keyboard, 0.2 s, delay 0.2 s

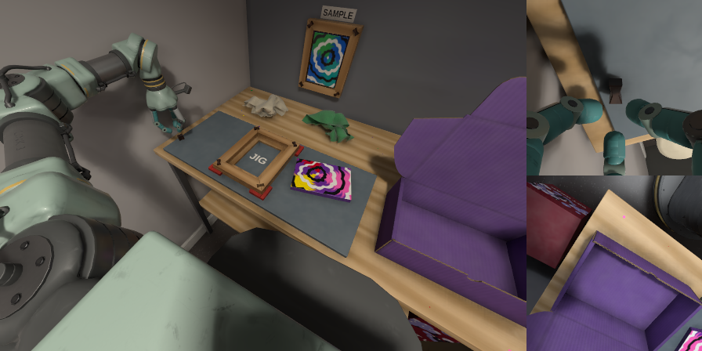R 495 199 -10, 0 100 0, -88 0 48, 142, tips 0 -82 147, 71 41 147, -71 41 147. L -325 421 576, 0 100 0, 93 0 -38, 22, tips 0 19 146, 17 -10 146, -17 -9 146. Base. Head 29 50. Camera 492, 0 77 64, 100 0 0

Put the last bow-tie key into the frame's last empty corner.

-
